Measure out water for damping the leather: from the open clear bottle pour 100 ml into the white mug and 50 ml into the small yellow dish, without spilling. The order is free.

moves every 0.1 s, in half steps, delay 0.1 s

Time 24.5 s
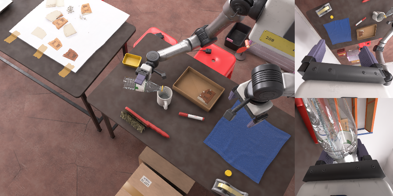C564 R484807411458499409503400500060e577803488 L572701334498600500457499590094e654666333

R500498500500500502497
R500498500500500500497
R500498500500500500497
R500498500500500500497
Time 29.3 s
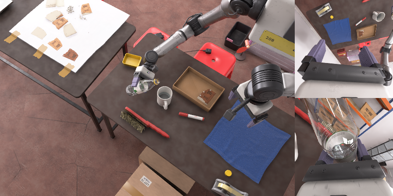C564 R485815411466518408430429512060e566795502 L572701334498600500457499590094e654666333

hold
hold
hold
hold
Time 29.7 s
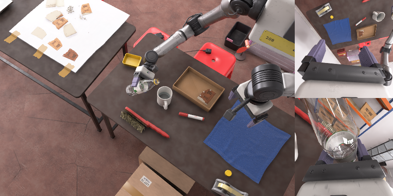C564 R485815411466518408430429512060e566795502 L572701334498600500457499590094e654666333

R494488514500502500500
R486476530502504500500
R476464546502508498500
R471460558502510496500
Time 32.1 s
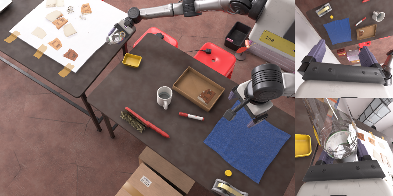C564 R447815493433533433431439539060e557780519 L572701334498600500457499590094e654666333

R500500500502500502497
R500498500500500500497
R500498500500500500500
hold
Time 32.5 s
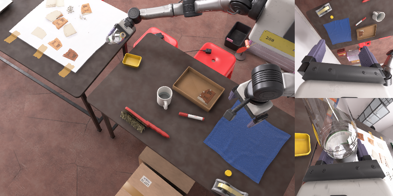C564 R448816493433533433432437538060e557780519 L572701334498600500457499590094e654666333

R498502500502500502500
R496506502510500510500
R496512504518500520497
R496514504522500524497
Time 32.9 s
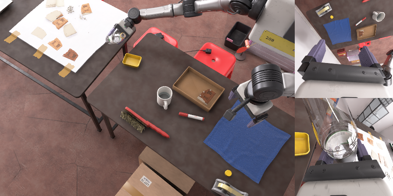C564 R447816493432533434434434536060e557780519 L572701334498600500457499590094e654666333

R498518504524500524500
R498516502524500524497
R500518500524500524497
R500520498522500526500
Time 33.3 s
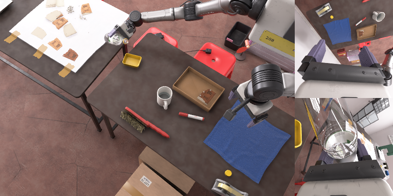C564 R447820494427531440447419523060e559784515 L572701334498600500457499590094e654666333

R502522496522500526500
R500524498522500524497
R498524504524500524497
R496520506524500524497
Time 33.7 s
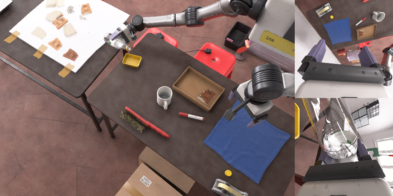C564 R447825493421527445463408508060e561789509 L572701334498600500457499590094e654666333

R496516504522500524497
R496500502520500522497
R498486500518500518497
R500480500514502514500e512502506
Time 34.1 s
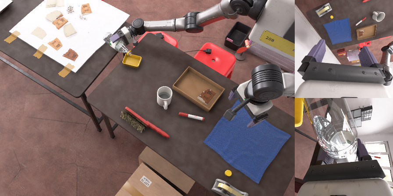C564 R446828494417522449479403492060e561792503 L572701334498600500457499590094e654666333

R500482500510500510500e510502506
R500486500508500508500e506502502
R500486500506500508500
R502490500504500506500
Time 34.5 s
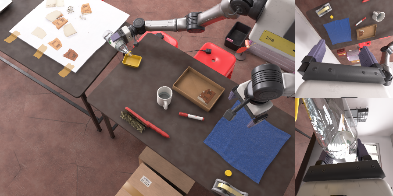C564 R446824494415520451488402482060e563793503 L572701334498600500457499590094e654666333

R502494500502500504500
R500496500502500502500
R498496498502500502497
R498498500500500500497
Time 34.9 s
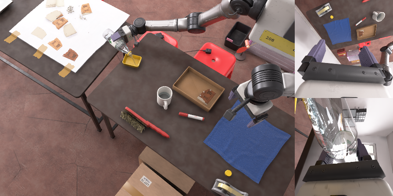C564 R446823494414518452490402481060e564793503 L572701334498600500457499590094e654666333

R500498500500500500500
hold
hold
hold
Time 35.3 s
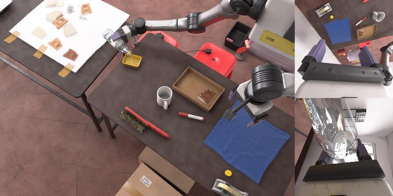C564 R446822494414518452490403480060e564793503 L572701334498600500457499590094e654666333

R500498500500500502497
R500498500500500502497
R500498500500500500497
R500498500500500500497
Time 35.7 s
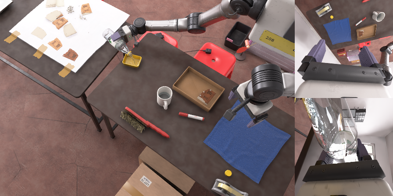C564 R446822494414518452491402480060e564793503 L572701334498600500457499590094e654666333

hold
hold
R500498500500500500497
R498498500500500500497
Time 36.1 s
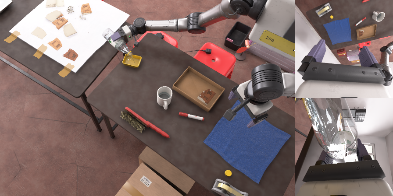C564 R446822494414518452491402480060e564793503 L572701334498600500457499590094e654666333

R498498500500500500497
hold
R500500500500500500497
R500500500500500500497
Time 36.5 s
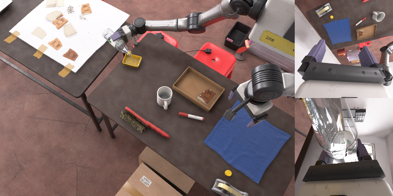C564 R446822494414518452491402480060e564793503 L572701334498600500457499590094e654666333

R500500500500500500497
hold
R500500500500500500497
R500500500500500500497
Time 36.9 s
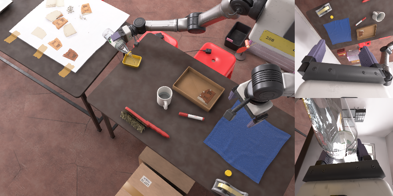C564 R446822494414518452491402480060e564793503 L572701334498600500457499590094e654666333

hold
hold
hold
hold
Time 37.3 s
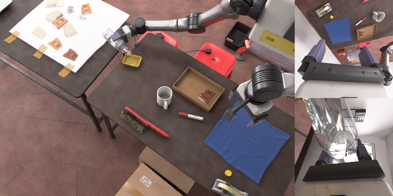C564 R446822494414518452491403479060e564793503 L572701334498600500457499590094e654666333

hold
hold
hold
R500504502498500496500
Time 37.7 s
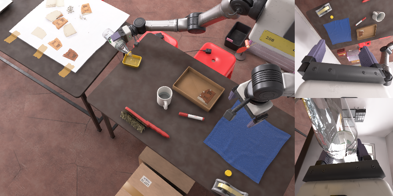C564 R446822494414518452491403479060e564793503 L572701334498600500457499590094e654666333

R498516502490500490497
R498526502484500482500
R498530500480500478500
R500520500478500476497
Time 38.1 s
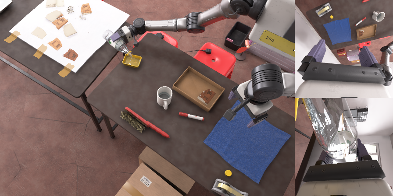C564 R446825494416520451485402486060e562792503 L572701334498600500457499590094e654666333

R502502498478500476497
R504488498478500476500
R504478498478500478500
R502474498478500478500
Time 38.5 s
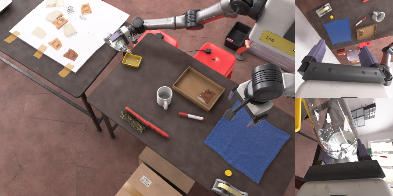C564 R447826494420526447468405502060e561790507 L572701334498600500457499590094e654666333

R500474500478500478497
R498476502478500478497
R498476502478500476500
R500476498478498476500e488474530
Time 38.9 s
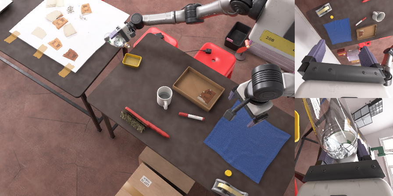C564 R447821493424530442453414518060e560786513 L572701334498600500457499590094e654666333

R502478498478498478497
R502482498480500480497
R502488498486500486500
R502492498492500492500
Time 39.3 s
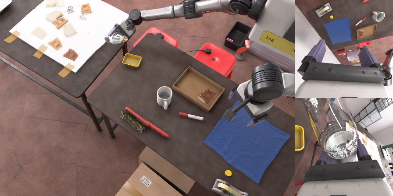C564 R447817493430532437439427530060e559781518 L572701334498600500457499590094e654666333

R500496500496500496497
R500498500498500498497
hold
hold
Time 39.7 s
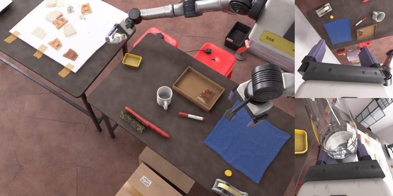C564 R447816493431532435436431533060e558780519 L572701334498600500457499590094e654666333

R500500500
R500500500500500500497
R500500500500500500497
hold
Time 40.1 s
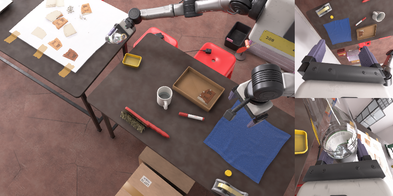C564 R447816493431532435436431533060e558780519 L572701334498600500457499590094e654666333

hold
hold
hold
R500500500500500500497
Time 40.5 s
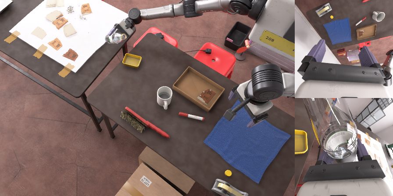C564 R447816493431532435436431533060e558780519 L572701334498600500457499590094e654666333

R500500500500500500497
hold
hold
hold
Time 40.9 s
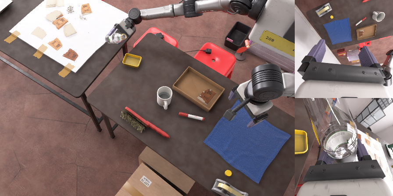C564 R447816493431532435436431533060e558780519 L572701334498600500457499590094e654666333

R508490486500498498500
R518480470500496496500
R528472456498494494497
R535468444496492494500
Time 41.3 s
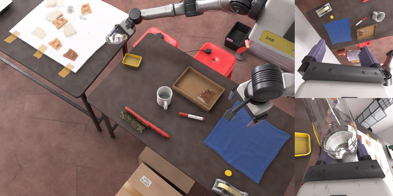C564 R449814490433534434434432533060e560780521 L572701334498600500457499590094e654666333

R543460432496490492500
R547454423496488490500e508462544
R549450419496488490500
R549450419496488490497
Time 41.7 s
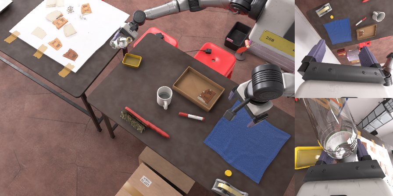C564 R458806476439536429428437530060e564775529 L572701334498600500457499590094e654666333

R551458415496488488497
R553468413496486488497
R555480411496486490497
R557492409496488490500e462458506
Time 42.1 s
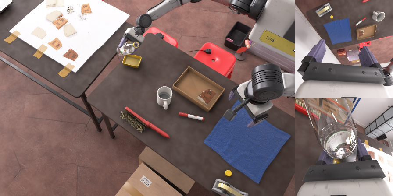C564 R468797458449538423421444525060e561765536 L572701334498600500457499590094e654666333

R557498407496490490497
R555498411496488490497
R545498424498490492500
R539498434498492494500e410406475
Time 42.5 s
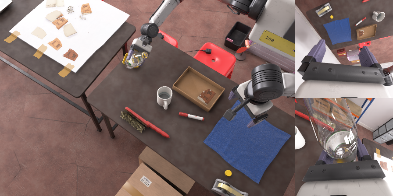C564 R480796438458539418415451520060e551755536 L572701334498600500457499590094e654666333

R537498440498492494500e402392457
R537500440498492492500e413412445
R539502438498492492500e427436439
R539500440498492494500e439452437
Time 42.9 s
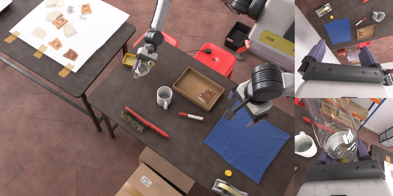C564 R489796425465540415412456516060e532734528 L572701334498600500457499590094e654666333

R531498450498494494500e455468446
R522498462500496496497e480496472
R520500468500496496497e498524490
R524502468500494496500e504536494
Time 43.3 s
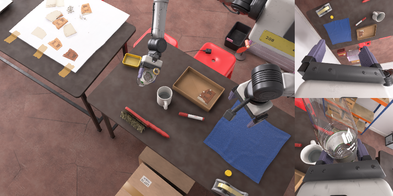C564 R495796414470540413410459513060e522728518 L572701334498600500457499590094e654666333

R524500466498494496500e502530492
R528500456498494494497
R535500444498494494497
R543498432498492492500
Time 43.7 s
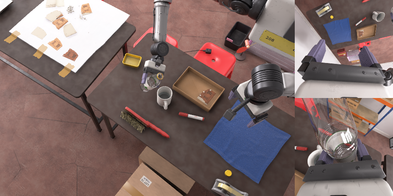C564 R500796406475540412408463509060e522735516 L572701334498600500457499590094e654665333

R547498423496490492497
R551498417496490492500
R555498413496490490497
R557496409496488490497e477524424
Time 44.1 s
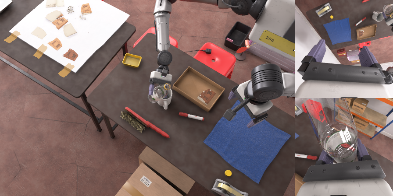C564 R510797390483539410405468504060e519743506 L572701334498600500457499590094e654666333

R557498407496488490500e475516414
R555496409496488490500e477510410
R555498411498488490497e481508408
R557498411498490490497e485504404
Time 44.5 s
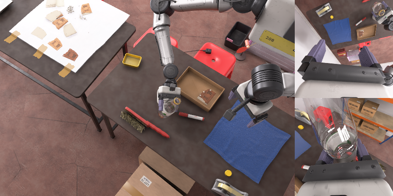C564 R522796371494537407403476497060e514748488 L572701334498600500457499590094e654666333

R557498409496490490500e489502400
R557498409496488490500e495500398
R555506411496488488500e503504400
R555514413496488488497e511510402
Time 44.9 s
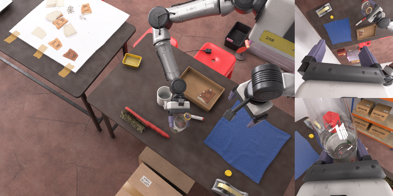C564 R534796351504535406402483489060e512748467 L572701334499600500457499590094e654666333

R555530415498488490500
R553540419498490490500
R551546421496490488500
R551548423496488488500
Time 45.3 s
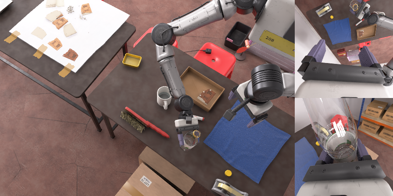C564 R545802333515532406402490481060e517755448 L572701334498600500457499590094e654666333

R547546427496490490500
R543544432496492492500
R535544444498492492500
R526548460498494494500
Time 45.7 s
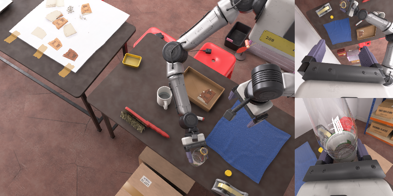C564 R556811317525528407404497474060e532772436 L572701334498600500457499590094e654666333

R514548478
R508544490500500498500
R502534498
R498524500
